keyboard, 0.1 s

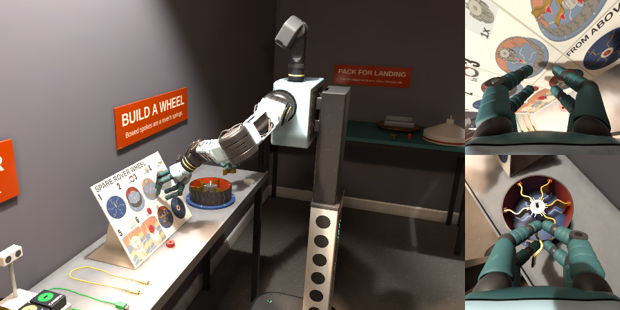R -19 622 1794, -53 77 -36, -56 1 83, 0, tips 19 -7 131, 19 6 130, -19 7 131, -19 -10 131. L -247 596 1425, -66 75 6, 71 60 38, 28, tips 18 22 132, 19 -22 131, -19 -22 131, -19 22 131. Base. Camera 762, 1 30 95, 100 -2 0

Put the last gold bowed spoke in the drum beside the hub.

R> a4 f1 s7 k1 e3 j1 L> x1
